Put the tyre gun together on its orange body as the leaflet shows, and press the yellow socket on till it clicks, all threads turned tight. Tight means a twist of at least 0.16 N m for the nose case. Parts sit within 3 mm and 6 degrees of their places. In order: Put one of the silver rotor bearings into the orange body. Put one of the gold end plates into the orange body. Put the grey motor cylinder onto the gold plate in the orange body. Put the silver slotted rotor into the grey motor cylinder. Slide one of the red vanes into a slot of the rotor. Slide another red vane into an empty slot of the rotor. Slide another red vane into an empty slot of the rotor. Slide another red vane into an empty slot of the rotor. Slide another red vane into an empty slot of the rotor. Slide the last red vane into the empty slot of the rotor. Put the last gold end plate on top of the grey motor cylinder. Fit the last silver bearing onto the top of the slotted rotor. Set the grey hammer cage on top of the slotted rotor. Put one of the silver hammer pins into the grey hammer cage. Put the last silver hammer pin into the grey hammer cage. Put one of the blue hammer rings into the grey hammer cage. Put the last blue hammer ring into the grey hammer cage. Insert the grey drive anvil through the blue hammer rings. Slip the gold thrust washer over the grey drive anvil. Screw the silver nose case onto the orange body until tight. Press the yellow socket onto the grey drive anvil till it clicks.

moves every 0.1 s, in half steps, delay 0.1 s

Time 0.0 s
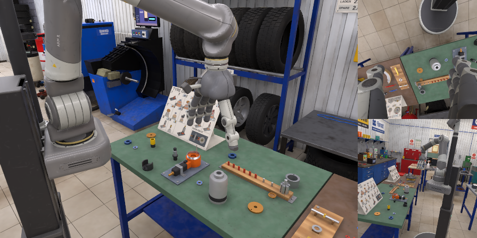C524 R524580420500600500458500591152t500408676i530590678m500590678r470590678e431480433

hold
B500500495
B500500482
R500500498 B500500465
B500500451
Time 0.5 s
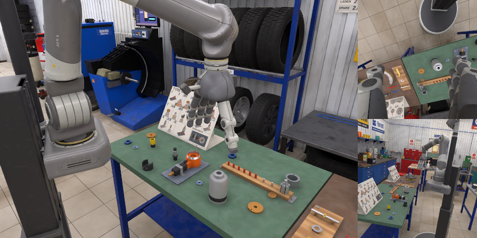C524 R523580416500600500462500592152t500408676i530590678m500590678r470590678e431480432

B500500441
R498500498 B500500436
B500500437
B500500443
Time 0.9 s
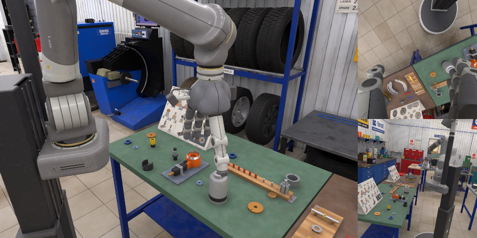C524 R516580392500600500479500598152t500408676i530590678m500590678r470590678e429480426

B500500453
B500500467
R502500502 B500500483
R502500504 B506500496
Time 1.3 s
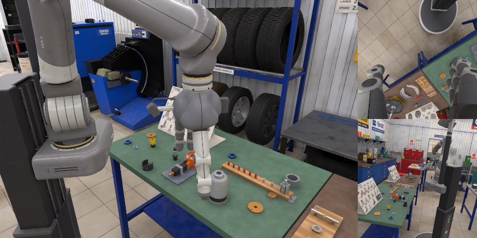C524 R508580377500600500492500600152t500408676i530590678m500590678r470590678e426480422

B519500501
B535500501
B546500501
B550500501
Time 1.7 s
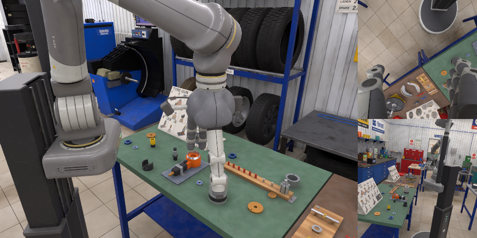C524 R519580378500600500492500600152t500408676i530590678m500590678r470590678e434480423

B546500501
B536500500
B521500500
hold
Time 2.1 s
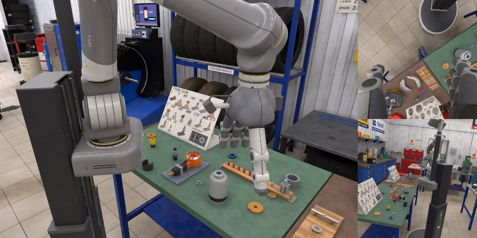C524 R538581380500600500492500600152t500408676i530590678m500590678r470590678e454480424

hold
hold
hold
hold
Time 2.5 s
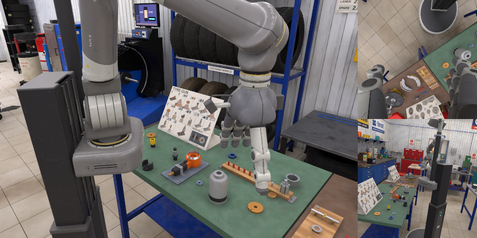C524 R538580380500600500492500600152t500408676i530590678m500590678r470590678e455480424

hold
R498498500
hold
hold
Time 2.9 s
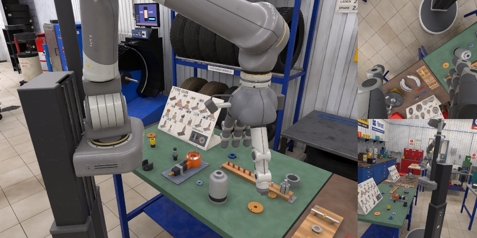C524 R538580380500600500492500600152t500408676i530590678m500590678r470590678e455480424

hold
Ri500502499r500502499
Ri500510495r500510495
Ri500520490r500520490
Ri500523487r500523487
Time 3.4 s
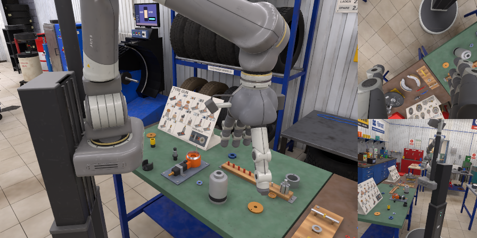C524 R538580380500600500492500600152t500408676i530596675m500590678r470596675e455480424

Ri500523484r500523484
Ri500515488r500515488
Ri500510492r500510492
hold
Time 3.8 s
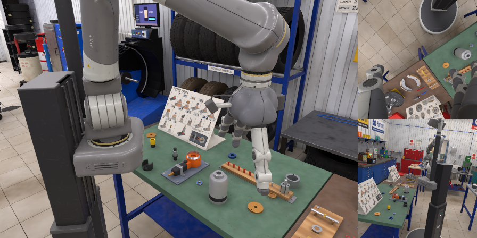C524 R538580380500600500492500600152t500407676i530622659m500590678r470622659e455480424

hold
R497498512500502500500t500508500m500493500
R495500526500506500500t500512500m500488500
R494506546500512500500t500511500m500489500
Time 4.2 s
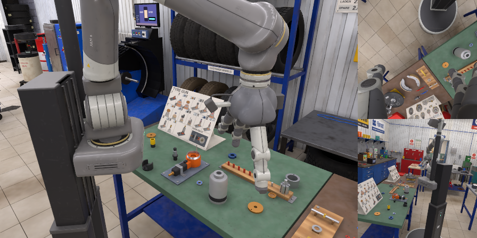C524 R538580382500600500493500600150t500412677i530625656m500585679r470625656e455480425

R491516560500516500500t500509499m500490499
R489524570500518500500t500507499m500489499
R489528576500520500500t500507500m500489500
R489530576500522500500t500506500m500488500
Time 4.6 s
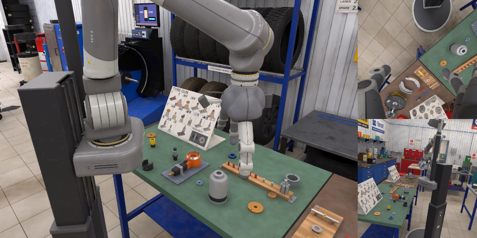C524 R536585396500600500507500600123t500424676i530625656m500570678r470625656e453478433

R489532574502522500500t500507500m500488500
R489534574502522500500t500508500m500488500
R489536574500524500500t500508499m500488500
R489536574500524500500t500509499m500488498
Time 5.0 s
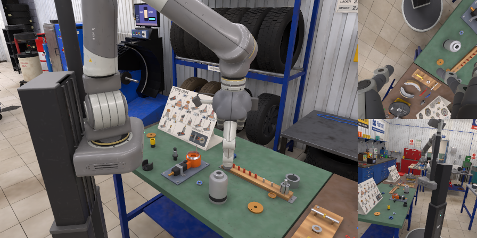C524 R533592412500600500524500597101t500432676i530625656m500556678r470625656e451477441

R489538572502526500500t500509500m500488493
R489540570502526498500t500509500m500488487
R489540568500526498500t500510500m500488485
R489542572500526500500t500510500m500489489
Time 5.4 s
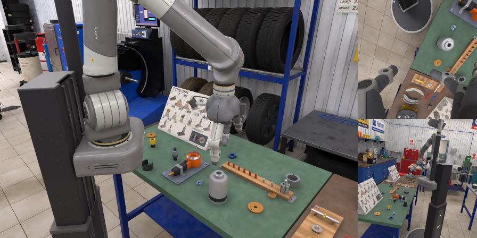C524 R531601428500600499544500590073t500442676i530625656m500538668r470625656e451476445

R489542570502528500500t500510498m500497495
R491544568502528500500t500512491m500498499
R491546568502528500500t500512486m500497500
R489548568502528498500t500511485e531506471
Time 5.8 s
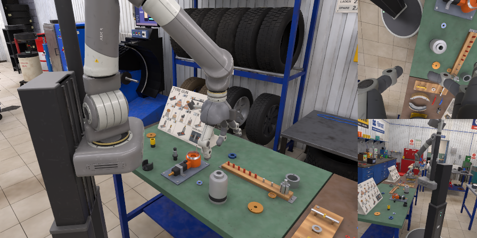C524 R528611444499600499562501578052t500456671i530625656m500532660r470625656e453477443

R489548566500528498500t500510490
R491548564500528498500t500506498i500499501m500497499r500499501
R491550564502528500500t500502503i500495504m500490496r500495504
R491552562502528500500t500497501i500499500m500501500r500499500
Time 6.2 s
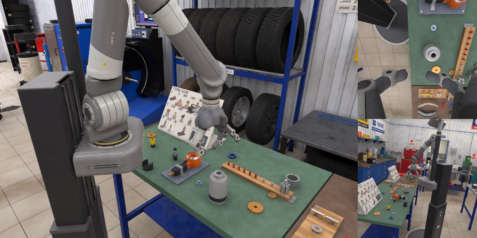C524 R526622459500600499578501563037t500467659i530625657m500528660r470625657e463479437

R491554560502528498500t500499498i500501499m500503501r500501499
R491556560502528498500t500501497
R491558558500528498500
R491560556500526498500t500503499
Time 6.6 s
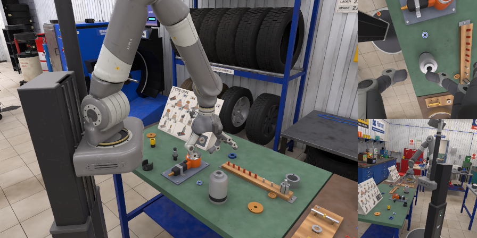C524 R524635472499600500590501544038t500467658i530625657m500528660r470625657e478484437

R492560554500526498500
R492562550500526498500t500502500
R492566546502524498500
R492568542502524498500
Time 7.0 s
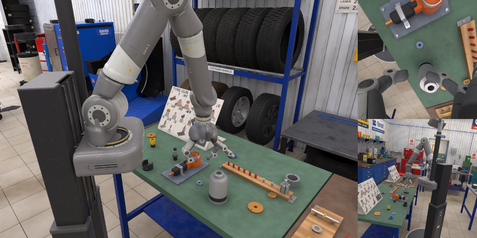C524 R522649484500600500597501525036t500469657i530625657m500528660r470625657e493491447

R494570538500522500500
R497572532500522498500e543548574
R497574524500522498500e534550580
R497566516500518498500e523546577
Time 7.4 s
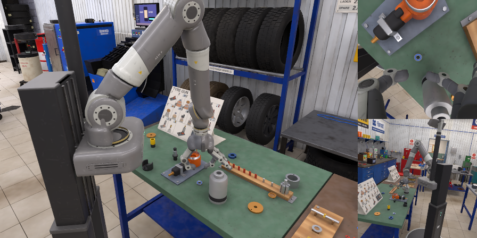C524 R521666492499600500600501507036t500469657i530625657m500528660r470625657e505501463

R500556510500512498500e515540565
R500540504502508498500
R500524500502506498500
hold
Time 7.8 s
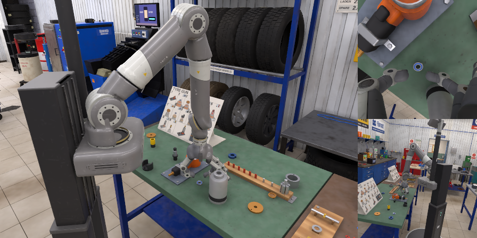C524 R521677494500600500600500498036t500469657i530625657m500528660r470625657e509511476

R500502500
hold
hold
R502500498
R504504498
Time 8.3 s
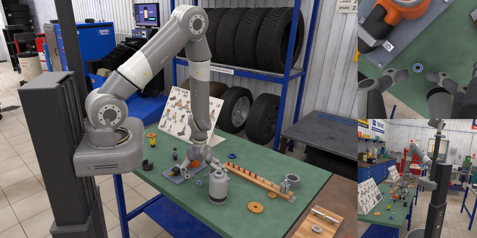C524 R521678494500600500600500498036t500469657i530625657m500528660r470625657e509512478

R504514498
R502520500
R500522502
R498520500498500500500
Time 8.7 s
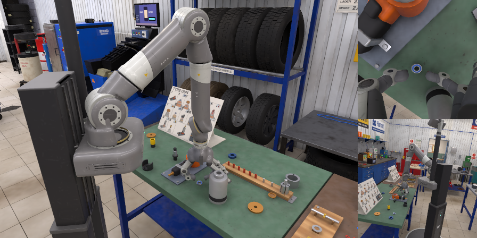C524 R522680494500600500600500498036t500469657i530625657m500528660r470625657e511514480

R498516498
R500512500
R502508500
R500506500
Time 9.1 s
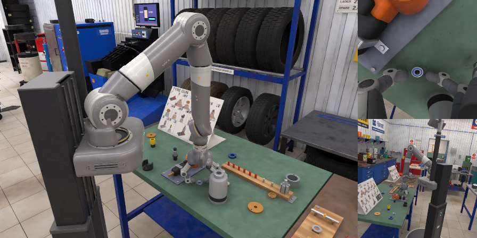C524 R521684494500600499600500498036t500469657i530625657m500528660r470625657e512517484

R500504500
hold
hold
Rt500504500m500496500
Rm500495500
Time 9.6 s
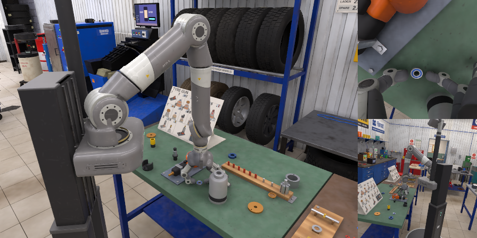C524 R522685494500600500600500498035t500469657i530625657m500528660r470625657e512518485

Rt500504500
Rt500503500m500495500
Rt500503500m500495500
Rt500503500m500495500
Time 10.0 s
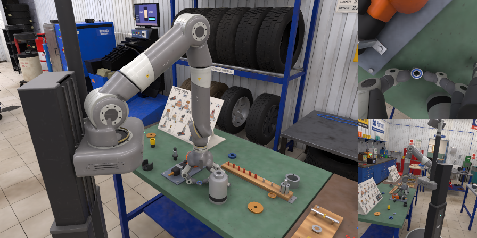C524 R522685494500600500600500498025t500473658i530625657m500522660r470625657e512518485

Rt500504500m500495500
Rt500499500m500500501
Rt500501499i500499501m500497499r500498501
Rt500502498i500493506m500495497r500493506
Rr500493506
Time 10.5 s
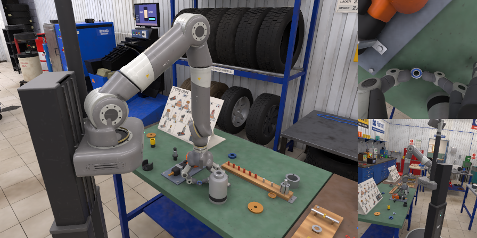C524 R522685494500600500600500498021t500475658i530624657m500519660r470623658e512518485

Rt500503499i500492506m500495498r500494505
Ri500492506r500492506
R500498500i500492506r500492506
Ri500493505r500493505
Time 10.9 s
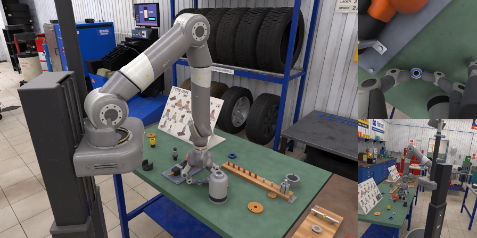C524 R522685494500600500600500498020t500475658i530614665m500519659r470614665e512518485

R498496500
R498492500t500505498i500495503m500494498r500495503
R500488500i500494504m500493497r500494504
R500484498t500506498i500493504m500492497r500493504
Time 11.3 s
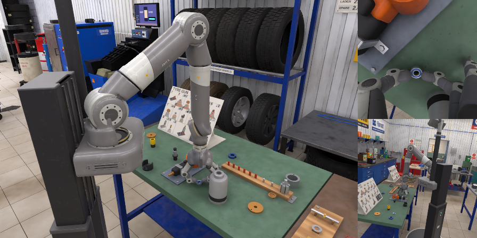C524 R521684494500600499600500498020t500475658i530608669m500519660r470608669e511517484

R500480498i500493504r500493504
R500482500
R500490500i500494503m500491496r500494503
hold
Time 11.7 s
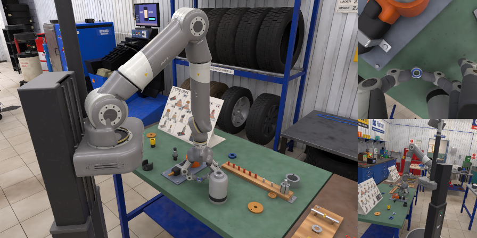C524 R522680494500600500600500498020t500476658i530601673m500519660r470601674e510514481

R500500500
Ri500496501r500497501
R500498500
R500484504500504500500
R497470512502510500500
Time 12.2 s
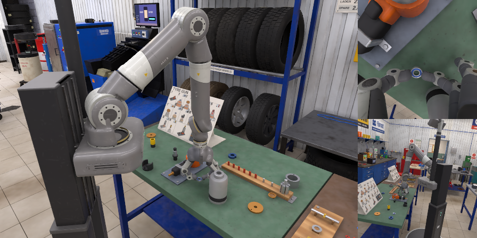C524 R522679494500600499600500497020t500476658i530594676m500519660r470595676e510513480

R495458532502516500500
R494452552500522500500
R491454572500530502500
R488462586500534502500e477484515
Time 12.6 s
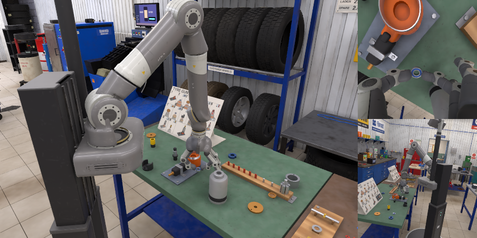C524 R520669502500600500598500482020t500476658i530594676m500519660r470595676e505507477

R488472592500536500500e477494531
R488480594502536500500e478500541
R488490586502528500500e482506541
R491500570502520500500
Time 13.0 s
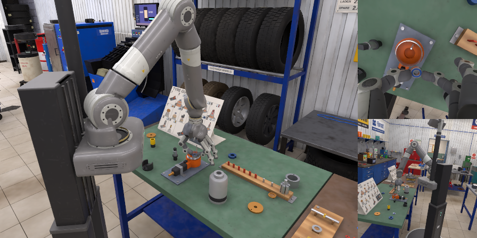C524 R518664523500600501590500456020t500476658i530594676m500519660r470595676e500505483

R494508544502514500500
R497512524502508500500
hold
R500502502
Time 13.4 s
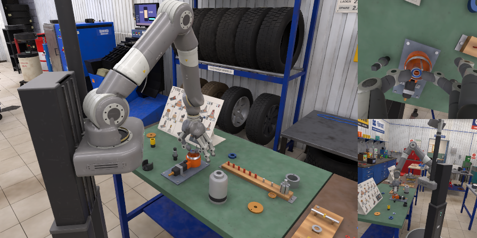C524 R516666532500600501585501448019t500476658i530594676m500519660r470595676e498508490

hold
hold
R502502494498500500500
R504504490
R502506494
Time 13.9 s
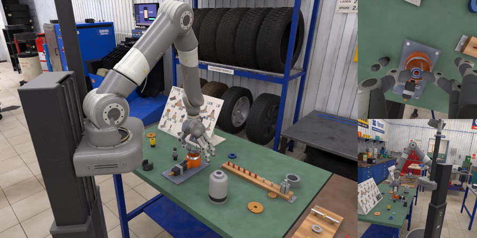C524 R517666531500600501585500448020t500476658i530594676m500519660r470595676e498508491

R500508498
R500510500
R500512500
R500508500
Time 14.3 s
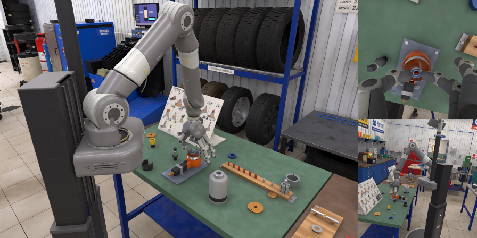C524 R517668531500600501585500448020t500476658i530594676m500519660r470595676e499509492

R500504500t500504498m500493497
Rt500501499m500498499
Rt500499500m500501500
Rt500498500m500502500
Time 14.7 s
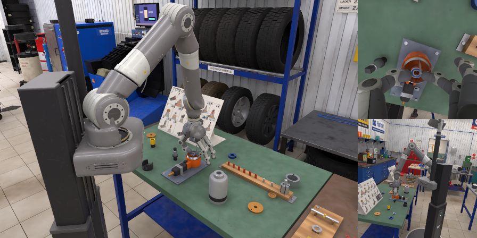C524 R517669531500600501585500448020t500476658i530594676m500519660r470595676e500510492

Rt500496500m500504500
Rt500494500i500512494m500508500r500512494
Rt500496500i500517491r500520489
Rt500498500i500521488r500520488
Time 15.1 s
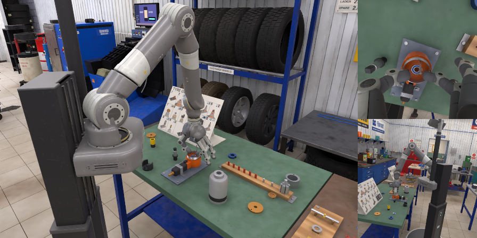C524 R517669531500600501585500448027t500472658i530597675m500523660r470598675e500510492

Ri500514491r500515489
Ri500512491r500510492
Ri500508493r500507494
R500494500t500501500i500506495
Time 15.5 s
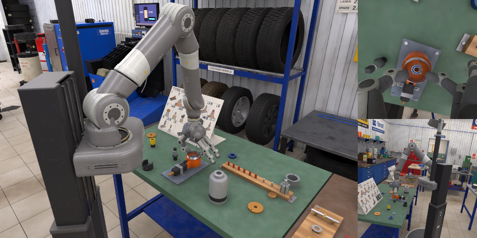C524 R517669531500600501585500448033t500470658i530618662m500527660r470620661e499510492

R500484500r500503498
R498470498
R500460498
R500458500
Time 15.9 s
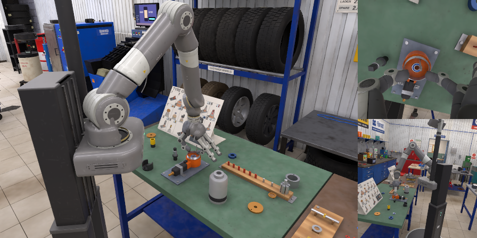C524 R517665531500600501585500448033t500471658i530624657m500527660r470625657e498508490

R500458500
R500464500
R500472498
R500486500
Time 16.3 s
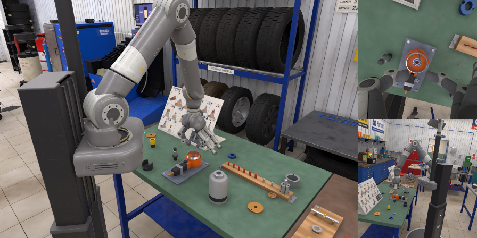C524 R517656531500600501585500448033t500471658i530624657m500527660r470625657e495502485

hold
hold
hold
R512492491t500496500m500504500
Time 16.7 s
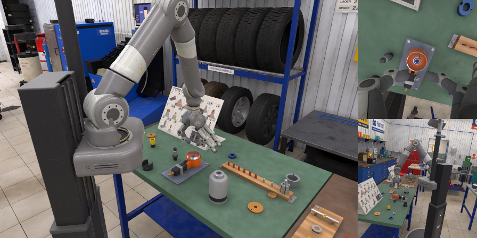C524 R517655531500600501585500448033t500471658i530624657m500527660r470625657e494501484

R527488481t500490503m500512506
R546492466t500490505
R562498453
R573502443
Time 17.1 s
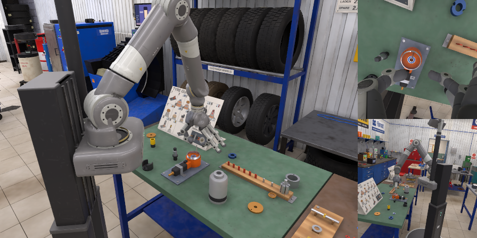C524 R523653526500600501585500448049t500464661i530624657m500537665r470625657e496500480

R579506438
R577508431e538514454
R573510427e536516452
R569514425e532516453
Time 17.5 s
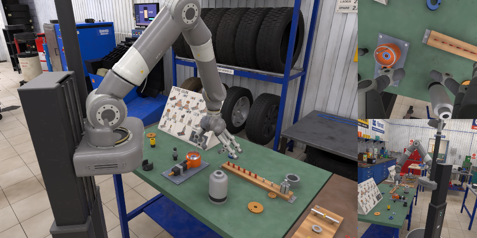C524 R539654513500600501585501448055t500461663i530624657m500539666r470625657e504503471

R566516423e530518455
R562516419498500498500e528518453
R558518417
R552522414
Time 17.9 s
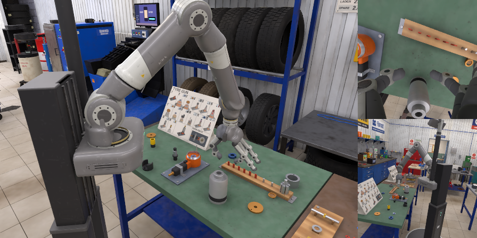C524 R554657495500600500586500448055t500461663i530624657m500539666r470625657e511507460

R548524414
R544526412
R540528410
R536534410
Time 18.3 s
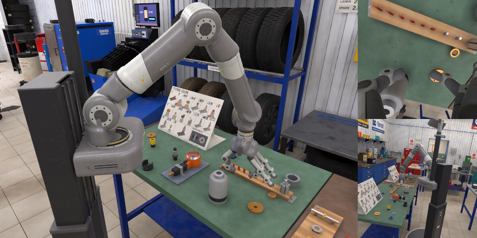C524 R565663476500600500586500448055t500460663i530624657m500539666r470625657e517512448

R530540413
R525544427
R519544445
R510536466
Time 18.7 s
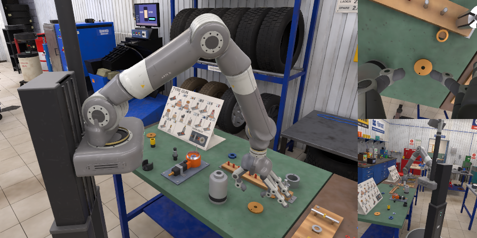C524 R572672457500600500586500448055t500460663i530624657m500539666r470625657e522520438

R503524486e511520488
R500512498
hold
R500500500
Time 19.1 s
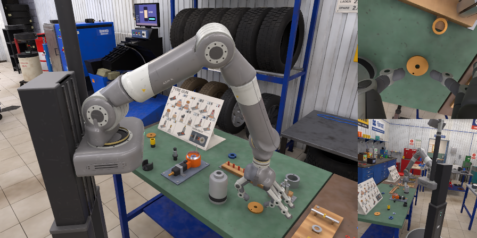C524 R574678452500600500585500448055t500460663i530624657m500539666r470625657e524525435

hold
R500500500500496500500
R500500500500478500500
R502502502500458500500
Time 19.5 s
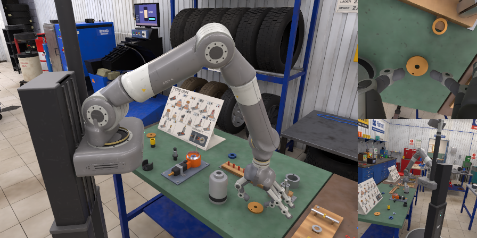C524 R574678452500600500586500449055t500460663i530624657m500539666r470625657e524525435

R502502500500448500500
R502504500500450500500
R502512500500470500500
R500518500
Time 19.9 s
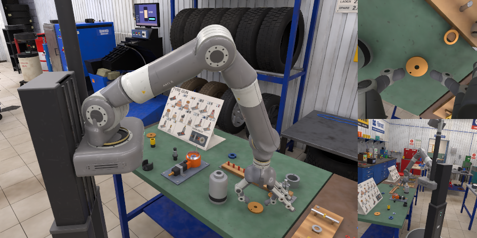C524 R574678452500600500599500483055t500460663i530624657m500539666r470625657e525526431

R500520500
R500518500
R500516500500500500500
R500512500
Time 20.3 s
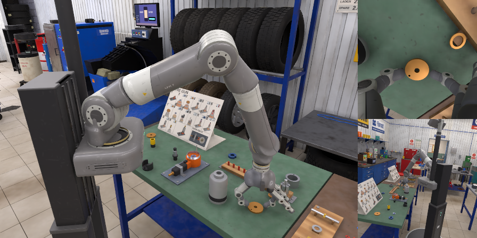C524 R574682453500600500599500487055t500460663i530624657m500539666r470625657e526529431

R500508500
R500504500
hold
Rt500501499m500496494
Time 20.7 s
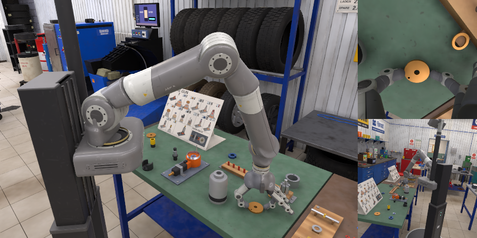C524 R574684453500600500599500487055t500460663i530624657m500539666r470625657e527531432

Rt500503497m500496499r500499501
Rt500505497i500496503m500495500r500496503
Rt500505497i500494505m500496501r500496504
Ri500494505r500495504
Ri500496504r500495504
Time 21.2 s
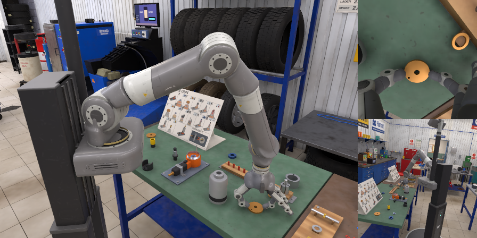C524 R574684453500600500599500487049t500463660i530621660m500535665r470622660e527531432

R500502500t500502499i500497503
Ri500497502r500497502
R500500500i500501499
Ri500501499r500498501
